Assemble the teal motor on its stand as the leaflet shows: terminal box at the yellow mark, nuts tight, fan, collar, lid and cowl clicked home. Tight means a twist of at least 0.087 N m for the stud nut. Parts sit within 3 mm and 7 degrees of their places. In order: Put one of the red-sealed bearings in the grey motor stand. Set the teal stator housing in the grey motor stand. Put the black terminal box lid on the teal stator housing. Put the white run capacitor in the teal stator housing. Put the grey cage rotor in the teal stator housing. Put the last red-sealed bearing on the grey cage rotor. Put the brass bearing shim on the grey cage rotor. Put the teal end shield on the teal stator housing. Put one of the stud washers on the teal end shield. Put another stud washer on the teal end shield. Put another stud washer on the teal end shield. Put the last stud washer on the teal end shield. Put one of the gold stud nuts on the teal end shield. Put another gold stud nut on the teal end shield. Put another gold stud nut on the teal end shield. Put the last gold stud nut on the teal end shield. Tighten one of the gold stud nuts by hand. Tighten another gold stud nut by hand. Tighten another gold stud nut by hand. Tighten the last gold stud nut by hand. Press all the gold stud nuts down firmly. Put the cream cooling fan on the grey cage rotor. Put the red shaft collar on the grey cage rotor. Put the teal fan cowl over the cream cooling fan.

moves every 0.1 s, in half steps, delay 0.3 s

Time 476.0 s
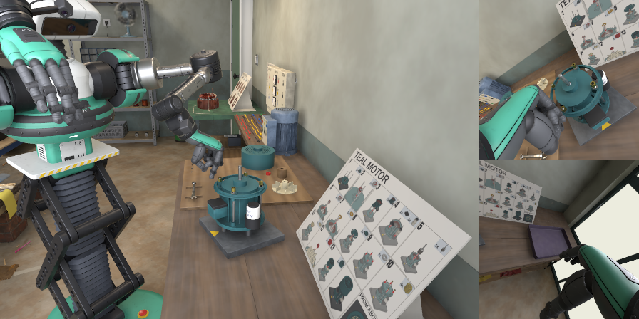C520 R419527390499600501580501440096t515488623i521606624m504606625r487607622l472604602e327517381 L479587461500600500409500460000t521456580i518452625m506456574r490460567l478461560e471520532

hold
L502500502
hold
L500500500
L500500496
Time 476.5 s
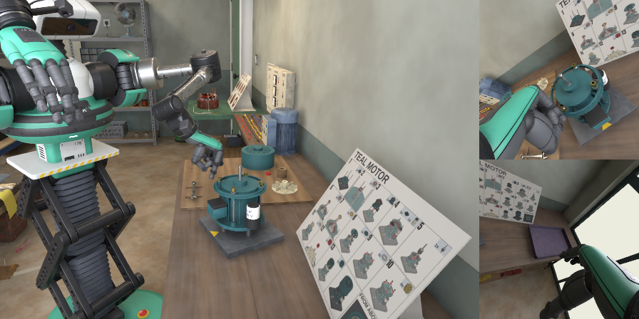C520 R419527390499600501580501440096t515488623i521606624m504606625r487607622l472604602e327517381 L479587461500600500408500460000t521456580i518452625m506456574r490460567l478461560e471520533

L509504481
L520506469
L531508482
L534506506
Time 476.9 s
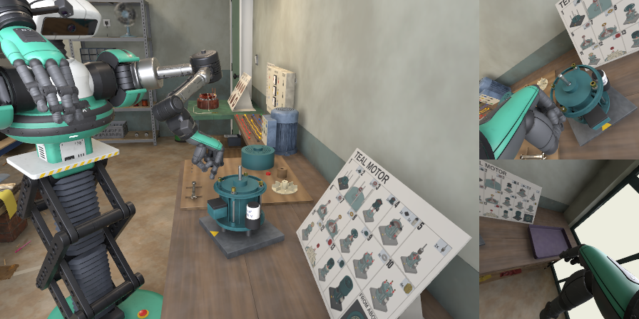C520 R419527390499600500580501440096t515488623i521606624m504606625r487607622l472604602e327517381 L479587461500600500408500460000t521456580i518452625m506456574r490460567l478461560e471520532

L516502531
L491500540e504494536
L488500529e501492520
Li499499500
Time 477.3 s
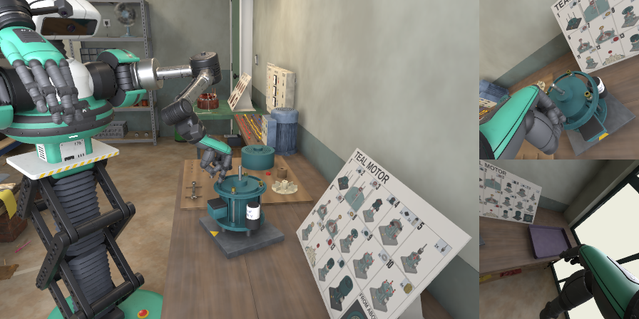C520 R419527389499600501580501440096t515488623i521606624m504606625r487607622l472604602e327517381 L486589459500600500409500460000t521456580i518453624m506456574r490460567l478461560e471521530

L488502523504500502500
L488502523i498499500
L484502523i498501500
L482502523
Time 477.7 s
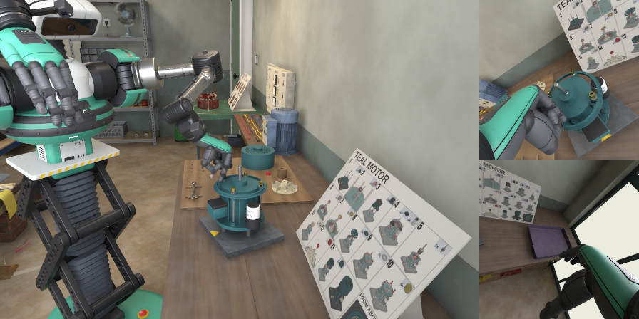C520 R420528388499600501580501440096t515488623i521606624m504606625r487607622l472604602e327517381 L485589460501600498408500460000t521456580i518453624m506456574r490460567l478461560e471520534

L478502523i499501500
L476500522i498500500
L476500522
L478502523
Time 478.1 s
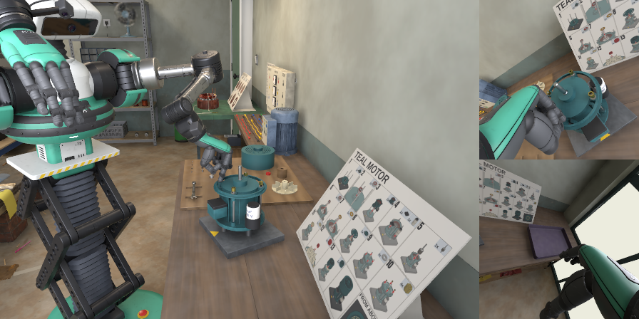C520 R420528388499600501580501440096t515488623i521606624m504606625r487607622l472604602e327517381 L485589460501600498408500460000t521456580i518452625m506456574r490460567l478461560e471520534

L476502524i499504498
L474502524i499505498
L472502522i499505498
L470502522i499508498
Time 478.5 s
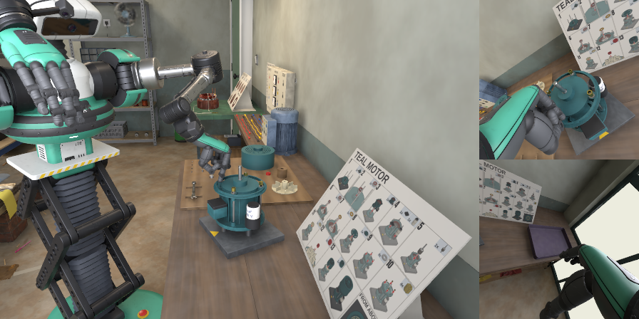C520 R420528388499600501580501440096t515488623i521606624m504606625r487607622l472604602e327517381 L484588459501600498408500461000t521456580i517447626m506456574r490460567l478461560e471520533

L467502520i499510497
L463502518
L467498514i500515496
L477494511i501515495
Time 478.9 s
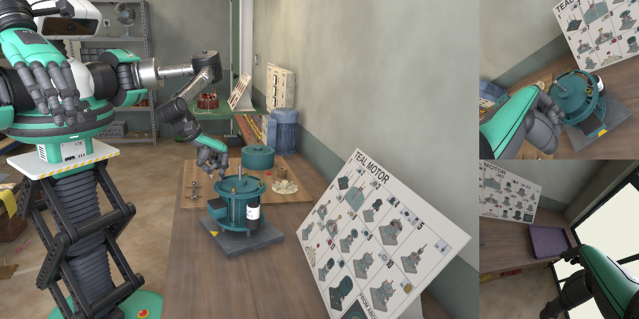C520 R420528388499600501580501440096t515488623i521606624m504606625r487607622l472604602e327517381 L482588458502600498408501461000t521456580i517441628m506456574r490460567l478461560e471520533

L498490504i500503499
L507498511i500498501
L507502509
hold
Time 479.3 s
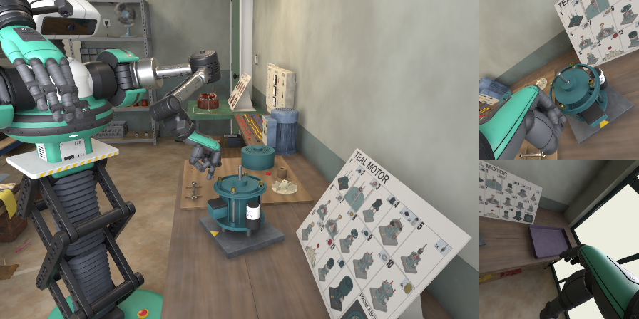C520 R418527391499600500580501440096t515488623i521606624m504606625r487607622l472604602e327517381 L477587461500600499408500460000t521456580i518456623m506456574r490460567l478461560e471520531

hold
L498498502
hold
hold
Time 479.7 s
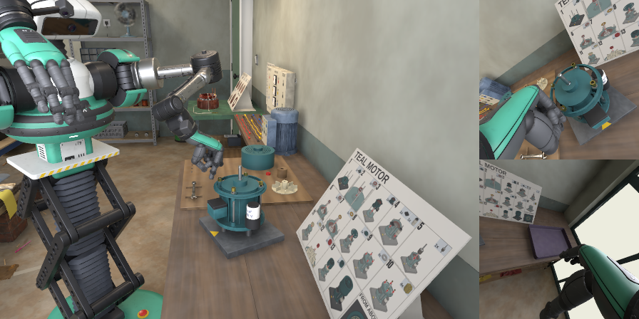C520 R419527389499600501580501440096t515488623i521606624m504606625r487607622l472604602e327517381 L479587461500600500408500460000t521456580i518453624m506456574r490460567l478461560e471520533

L509504483500512500500
L520506469500522500500
L529508482500526500500
L532506504500526500500
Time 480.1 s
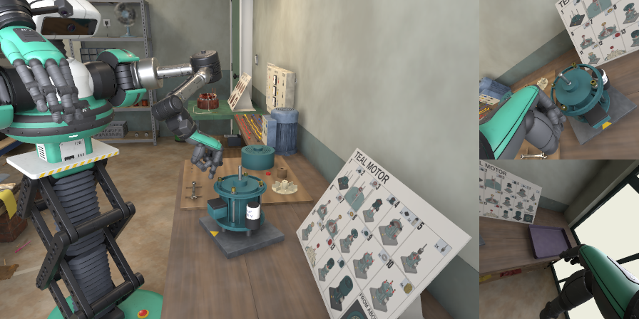C520 R419527390499600500580501440096t515488623i521606624m504606625r487607622l472604602e327517381 L479587461500600500408500461000t521456580i518453624m506456574r490460567l478461560e471520533

L516502527498516500500e503494544
L499500540e501492544
L494502532
L494502528504498500500i499498501
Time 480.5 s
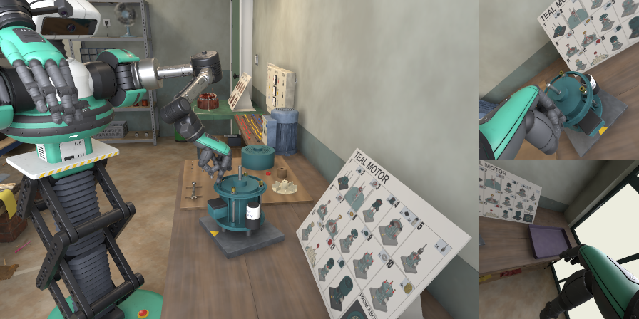C520 R419527389499600501580501440096t515488623i521606624m504606625r487607622l472604602e327517381 L485589459500600501402500479000t521456580i518453624m506456574r490460567l478461560e471521535

Li498497501
hold
L492502526i498497501
L490500527i498496501
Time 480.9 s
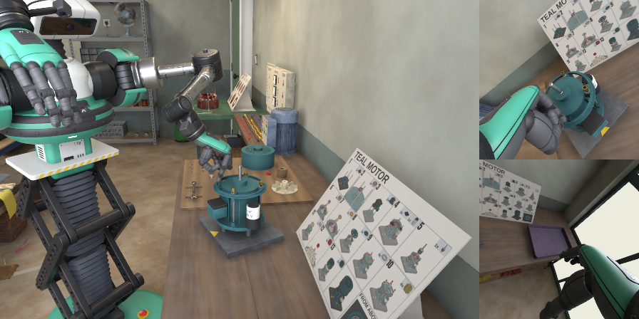C520 R419528388499600501580501440096t515488623i521606624m504606625r487607622l472604602e327517381 L485589460501600499402500480000t521456580i518454624m506456574r490460567l478461560e472520539

L486500527
L484500527i498496501
L484500527i498496501
L486500527
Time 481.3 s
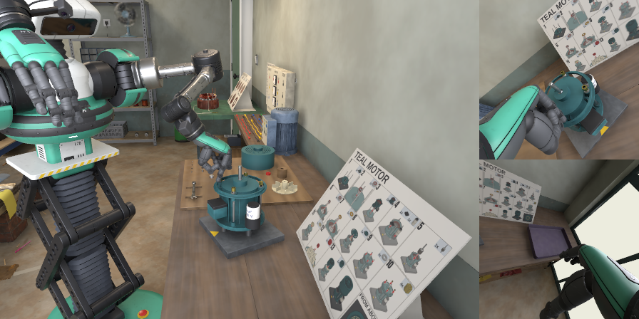C520 R419528388499600501580501440096t515488623i521606624m504606625r487607622l472604602e327517381 L484589460501600498402500481000t521456580i518453624m506456574r490460567l478461560e472520539

L484500527
L482500527i497499500
L482502527i497501499
L482502527i497502499
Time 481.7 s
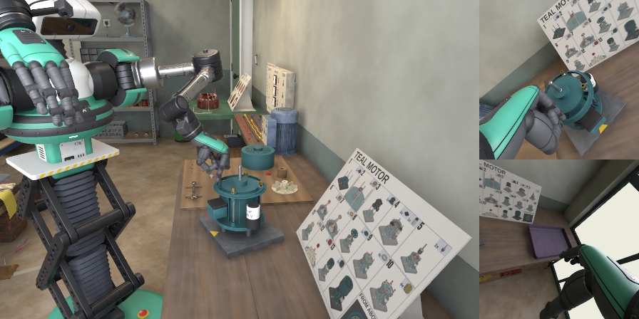C520 R420528388499600501580501440096t515488623i521606624m504606625r487607622l472604602e327517381 L483589460501600498402500481000t521456580i518449626m506456574r490460567l478461560e471520539

L483496511i499501500
L484496495i500499500
L489496483i500499500
L493494482i500501500
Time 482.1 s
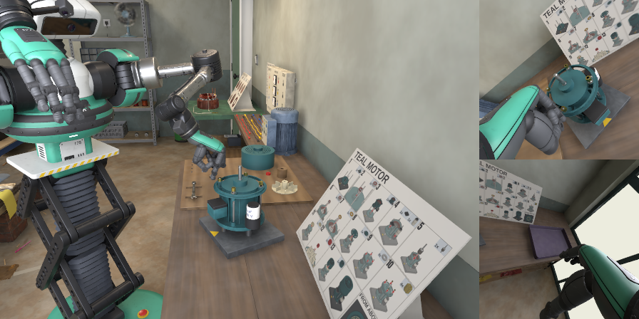C520 R419527391499600500580501440096t515488623i521606624m504606625r487607622l472604602e327517381 L479589464500600500402500479000t521456580i517452624m506456574r490460567l478461560e471520540

L500494498i500502500
L507494516
L507496516i500501500
Li500498501
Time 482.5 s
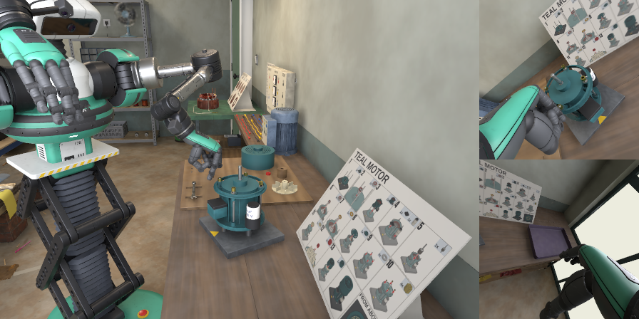C520 R419528389499600501580501440096t515488623i521606624m504606625r487607622l472604602e327517381 L477588460500600500402500479000t521456580i517452625m506456574r490460567l478461560e471520537

Li500498501
hold
hold
hold
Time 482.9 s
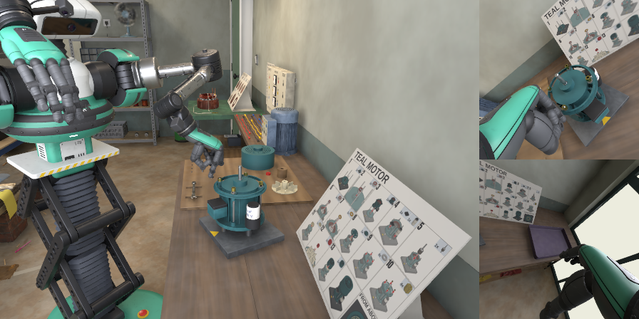C520 R419527390499600500580501440096t515488623i521606624m504606625r487607622l472604602e327517381 L478587463500600500402500479000t521456580i517453624m506456574r490460567l478461560e471519539

L507504484500516500500
L514508467500532500500
L526508474500538500500e499496510
L532506494500536500500
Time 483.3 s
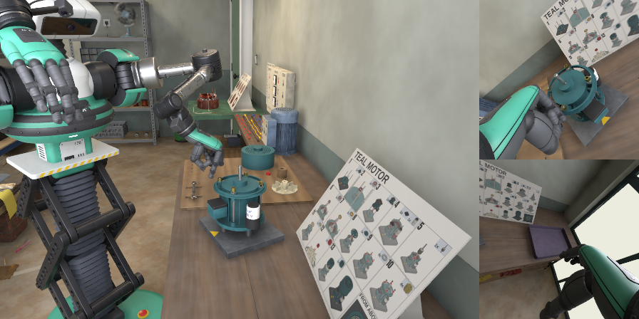C520 R419527390499600501580501440096t515488623i521606624m504606625r487607622l472604602e327517381 L479587462500600500402500481000t521456580i518452625m506456574r490460567l478461560e471519539

L525502522498522500500
L509500541
L502500530
hold
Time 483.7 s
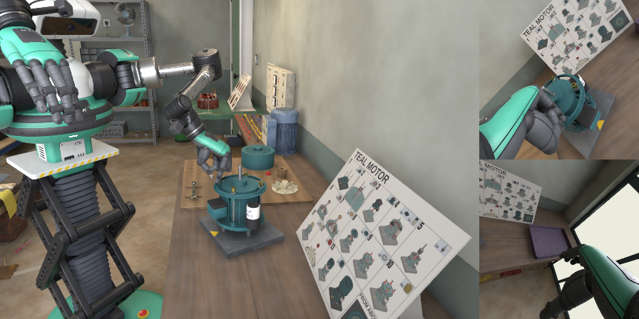C520 R419527389499600501580501440096t515488623i521606624m504606625r487607622l472604602e327517381 L484589459500600501400500506000t521456580i518452625m506456574r490460567l478461560e471519541

L502500524
hold
L500500524
L496500526i498501499
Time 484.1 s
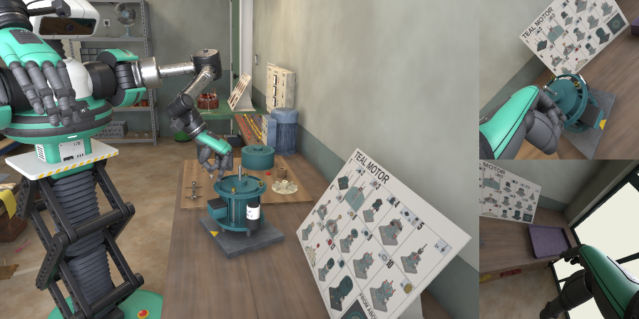C520 R419528388499600501580501440096t515488623i521606624m504606625r487607622l472604602e327517381 L484589460500600499400500509000t521456580i518452625m506456574r490460567l478461560e471520547

L494500526
L492500528i498503499
Li498504499
L494502530
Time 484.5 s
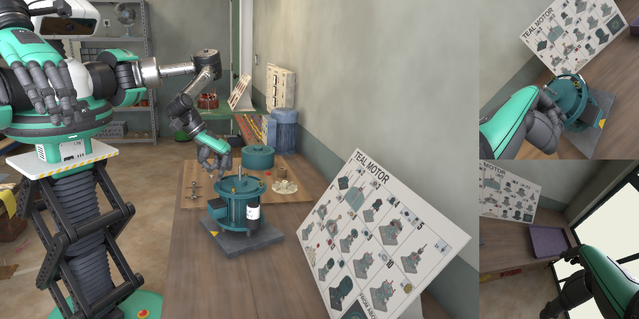C520 R419528388499600501580501440096t515488623i521606624m504606625r487607622l472604602e327517381 L484589460500600498400500509000t521456580i518449626m506456574r490460567l478461560e471520547

L492502530
L490500529i499508497
L488500531
L486500531
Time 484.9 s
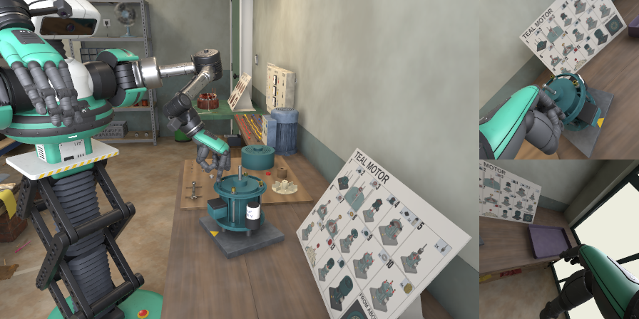C520 R419528388499600501580501440096t515488623i521606624m504606625r487607622l472604602e327517381 L483589460500600498400501510000t521456580i517446626m506456574r490460567l478461560e471520547

L482500531i499510497
L478498527i500508497
L484492501i499500500
L491494485i499497501
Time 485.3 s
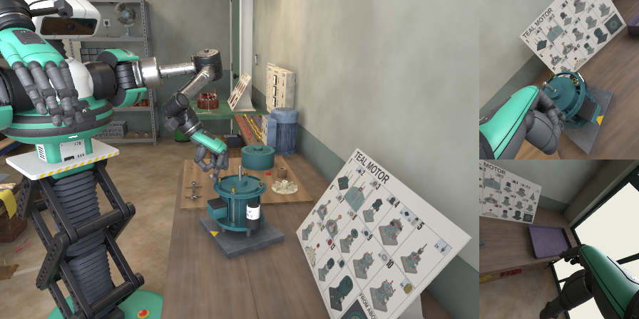C520 R420528388499600501580501440096t515488623i521606624m504606625r487607622l472604602e327517381 L481589463500600500400500509000t521456580i517454624m506456574r490460567l478461560e471520547

L503496490i499497501
L512496505i500498501
L509496513
hold
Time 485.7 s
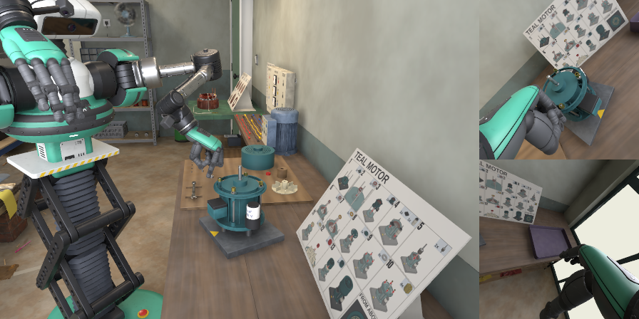C520 R419527390499600500580501440096t515488623i521606624m504606625r487607622l472604602e327517381 L478588463500600500400500508000t521456580i517454624m506456574r490460567l478461560e471520547

hold
L500500498
hold
hold
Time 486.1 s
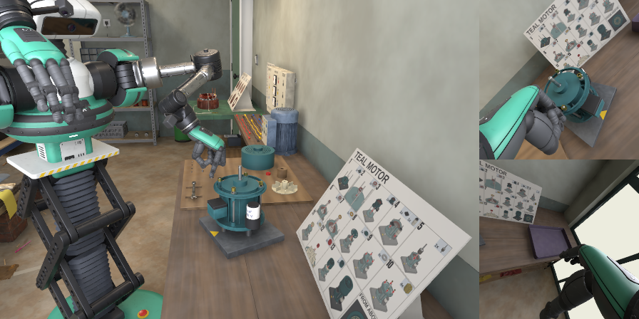C520 R419527390499600500580501440096t515488623i521606624m504606625r487607622l472604602e327517381 L479587465500600500400500508000t521456580i518453624m506456574r490460567l478461560e471520548

L500500500e500490496
L500498500e498492496
hold
hold
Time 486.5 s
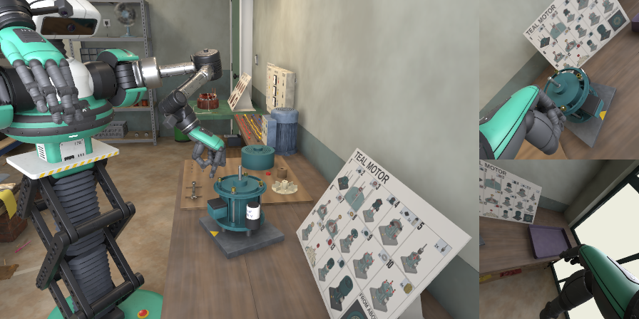C520 R419527389499600501580501440096t515488623i521606624m504606625r487607622l472604602e327517381 L479587464500600500400500508000t521456580i518453624m506456574r490460567l478461560e471520548

hold
L504486504
L513472513500502500500
L538472533500506500500
L563478544500508500500
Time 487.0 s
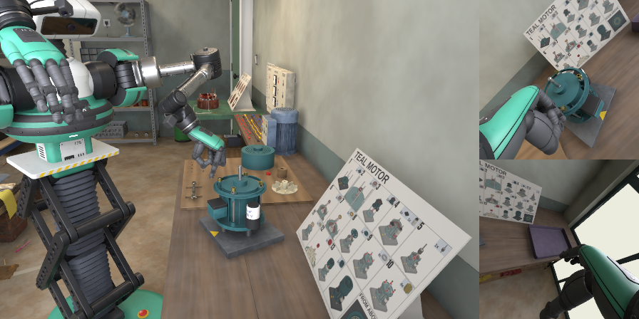C520 R419527390499600501580501440096t515488623i521606624m504606625r487607622l472604602e327517381 L479587464500600500400500508000t521456580i518453624m506456574r490460567l478461560e471519548

L583482520500510500500
L593484482500510500500e500496494
L593486454500510500500e506490464
L588490442500510498500e510494445
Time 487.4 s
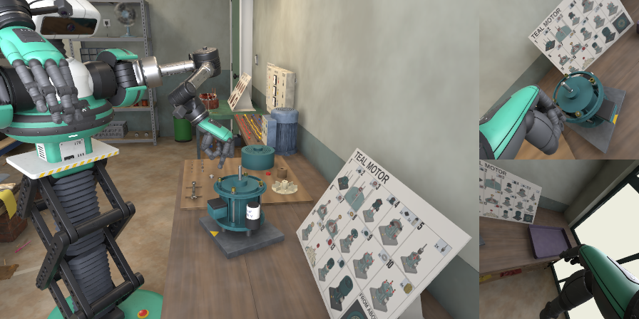C520 R419527389499600501580501440096t515488623i521606624m504606625r487607622l472604602e327517381 L487582470500600500401500511000t521456580i518453624m506456574r490460567l478461560e469519558

L572510449500508498500e510504447
L553532461498506498500
L527544480
L508540495
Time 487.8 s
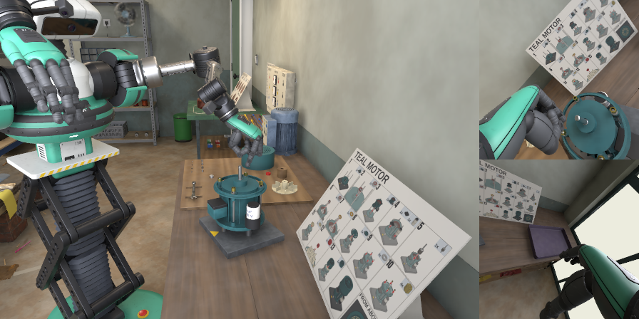C520 R419527389499600500580501440096t515488623i521606624m504606625r487607622l472604602e327517381 L507579463499600501402499519000t521456580i518453624m506456574r490460567l478461560e470518552

L500524500
L498508500
hold
hold
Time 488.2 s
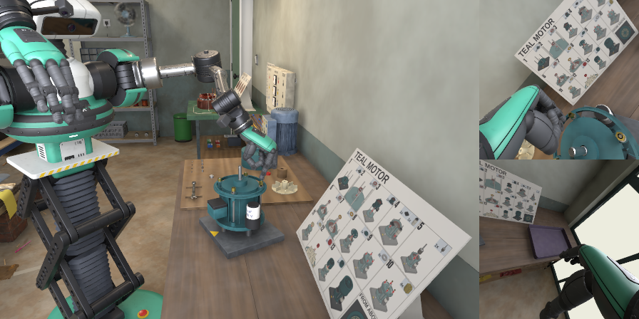C520 R419527390499600500580501440096t515488623i521606624m504606625r487607622l472604602e327517381 L515587458500600500402500522000t521456580i518453624m506456574r490460567l478461560e472521546

hold
hold
hold
hold
hold
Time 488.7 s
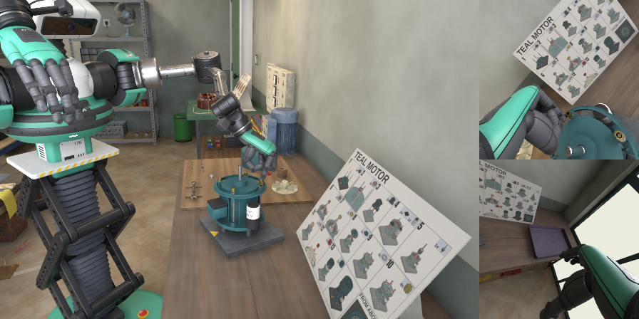C520 R419527390499600501580501440096t515488623i521606624m504606625r487607622l472604602e327517381 L515588458500600500402500521000t521456580i518453624m506456574r490460567l478461560e472521546

L503500490
L503500480500500502500
L500500472
L494498468500500500500
L486498469i500502499
L481498477i500504499
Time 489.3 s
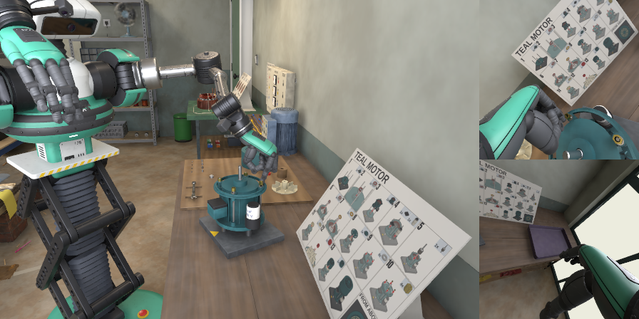C520 R419527390499600500580501440096t515488623i521606624m504606625r487607622l472604602e327517381 L515588456500600500402500521000t521456580i517452625m506456574r490460567l478461560e472522543

L482498497
L489498517i500503499e499490518
L498498528i500502500
L506500532
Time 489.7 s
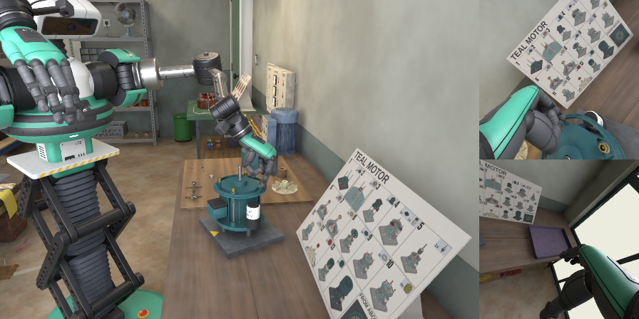C520 R419527389499600501580501440096t515488623i521606624m504606625r487607622l472604602e327517381 L513588450499600500402499521000t521456580i517450625m506456574r490460567l478461560e472522538

L516502533
L519500521
L516500501
L509500485i500498501
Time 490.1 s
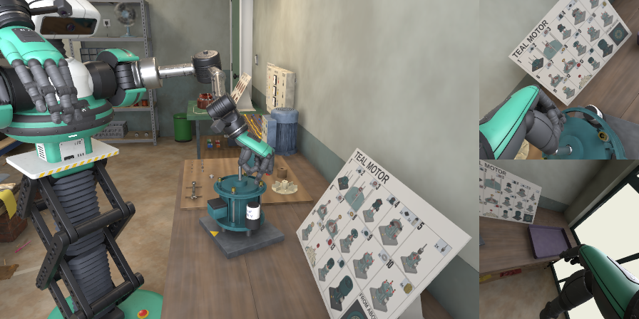C520 R419527389499600501580501440096t515488623i521606624m504606625r487607622l472604602e327517381 L512588455500600500402500522000t521456580i518456623m506456574r490460567l478461560e472521543

L500500472
L494498470
L486498469
L481500479i500504499
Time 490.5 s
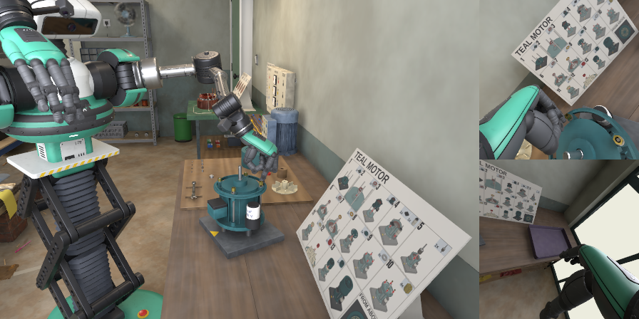C520 R419527390499600500580501440096t515488623i521606624m504606625r487607622l472604602e327517381 L515588456500600500402500521000t521456580i517453624m506456574r490460567l478461560e472521543

L482500497i500504499
L489498515i500502499
L498498528
L506500532
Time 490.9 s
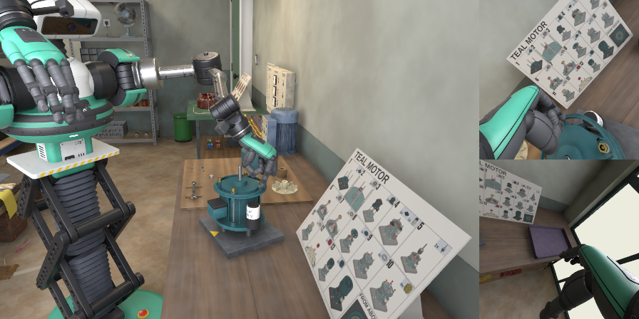C520 R419527389499600501580501440096t515488623i521606624m504606625r487607622l472604602e327517381 L513588450499600500402499521000t521456580i517450625m506456574r490460567l478461560e472522538

L516500533i500501500
L519500523i499498501e499494512
L516502503i500498501
L509500483i500498501
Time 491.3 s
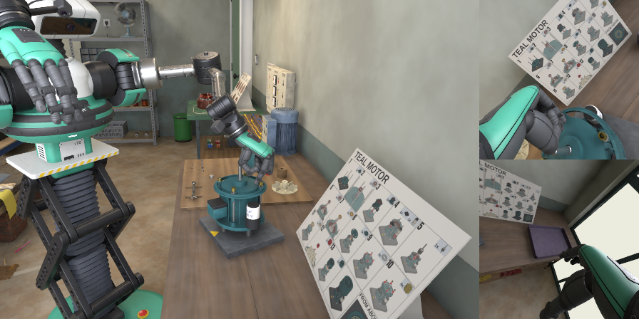C520 R419527389499600501580501440096t515488623i521606624m504606625r487607622l472604602e327517381 L512588454500600500402500522000t521456580i518457622m506456574r490460567l478461560e472522543

L500498472i500498501
L492498467
L484498469i500501500
L480500477i500504499
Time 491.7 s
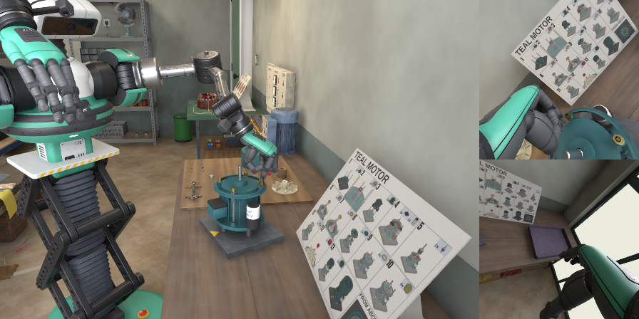C520 R419527390499600500580501440096t515488623i521606624m504606625r487607622l472604602e327517381 L515588456500600500402499521000t521456580i518455624m506456574r490460567l478461560e472521543

L482500497i500505498
L491498517i500502499
L500498530
L506500530
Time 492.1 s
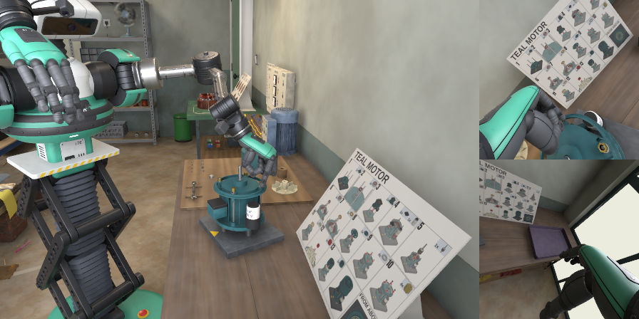C520 R419527389499600501580501440096t515488623i521606624m504606625r487607622l472604602e327517381 L513588450500600500402500521000t521456580i517451625m506456574r490460567l478461560e472521538

L514502531i500498501
L517500519
L514500501
L509500485i499497501
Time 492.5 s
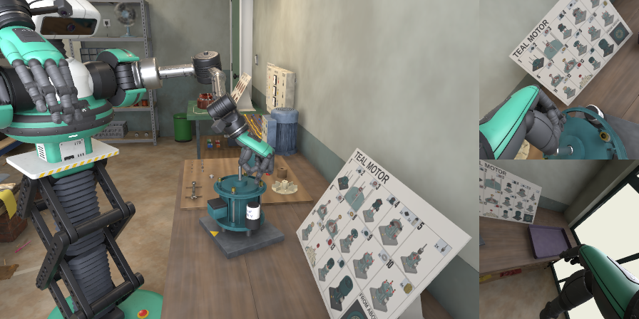C520 R419527389499600501580501440096t515488623i521606624m504606625r487607622l472604602e327517381 L512588455500600500402500521000t521457581i518457623m506456574r490460567l478461560e472521543

L502500474
L494498468e500496468
L486498469e500494470
L480498477e499496482
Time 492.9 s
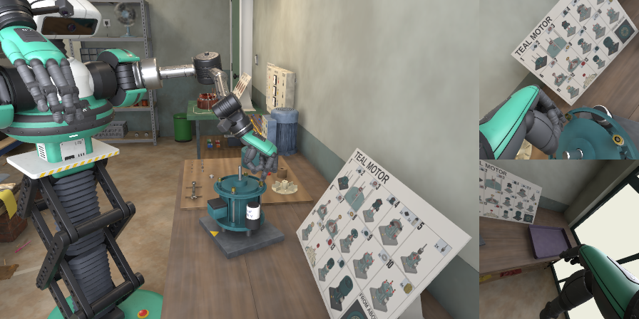C520 R419527390499600500580501440096t515488623i521606624m504606625r487607622l472604602e327517381 L515588456500600500402499521000t521456580i518454624m506456574r490460567l478461560e472522543

L482500497i501505499
L489496517
L498502530
L508500531
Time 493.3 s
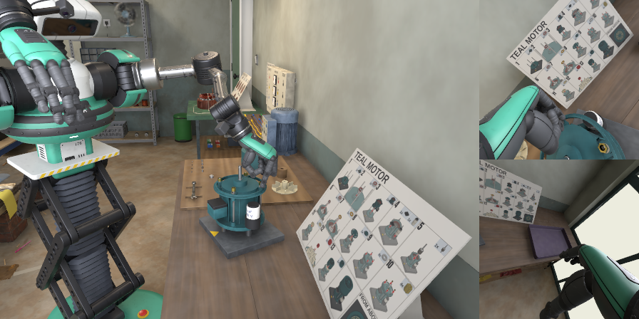C520 R419528389499600501580501440096t515488623i521606624m504606625r487607622l472604602e327517381 L513589450499600500402499521000t521456580i517450625m506456574r490460567l478461560e472522538

L516500531i499500500
L517500521i499497501
L516500503i499495502
L509500485
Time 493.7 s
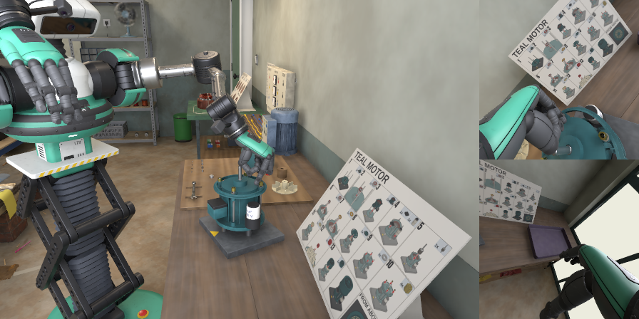C520 R419527389499600501580501440096t515488623i521606624m504606625r487607622l472604602e327517381 L512588455500600500402500522000t521456580i518457623m506456574r490460567l478461560e472521543

L502500472i500498501
L494498470
L486496471i500503499
L481498479e499494482
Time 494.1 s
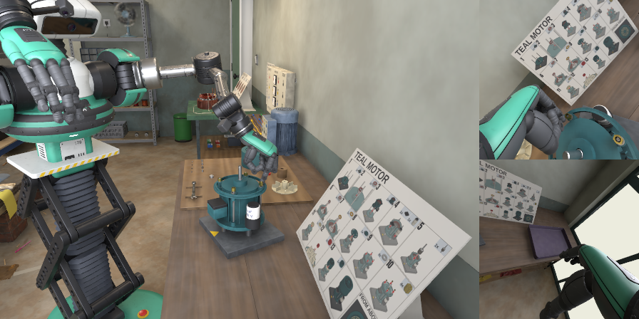C520 R419527390499600500580501440096t515488623i521606624m504606625r487607622l472604602e327517381 L515589456499600500402499521000t521456580i517451625m506456574r490460567l478461560e472522543

L482500497e500494496
L489498515i500503499e499494518
L498500528i500501500
L508494533i500499500
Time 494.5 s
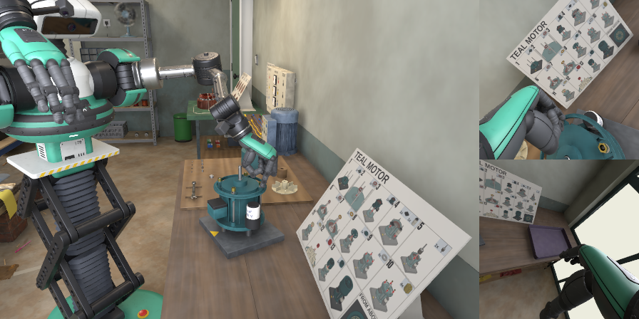C520 R419527389499600501580501440096t515488623i521606624m504606625r487607622l472604602e327517381 L513589451499600500402499521000t521456580i517451625m506456574r490460567l478461560e472522538

L512506535
L519500519i500497501
L516500499
L509500483
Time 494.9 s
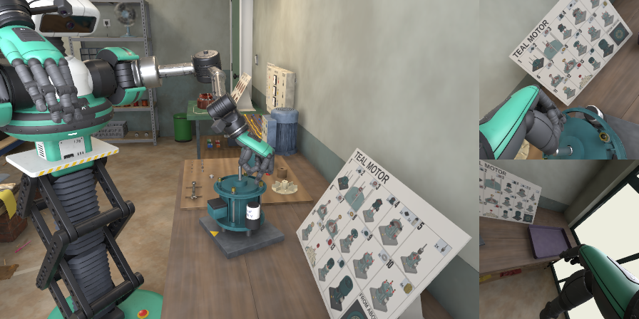C520 R419527389499600501580501440096t515488623i521606624m504606625r487607622l472604602e326516381 L512588455500600500402500521000t521456580i518456623m506456574r490460567l478461560e472521543

L500500472
L492498469i499498501
L482498467i499498501
L478500474
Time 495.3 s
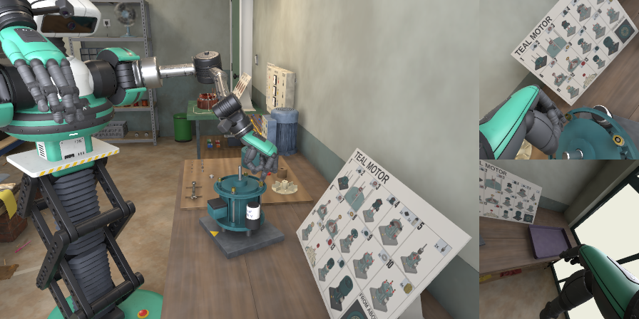C520 R419527390499600500580501440096t515488623i521606624m504606625r487607622l472604602e326516381 L515589456500600500402499521000t521456580i518455624m506456574r490460567l478461560e472521543

L480500495
L489498515i500502499
L500498528
L506500532
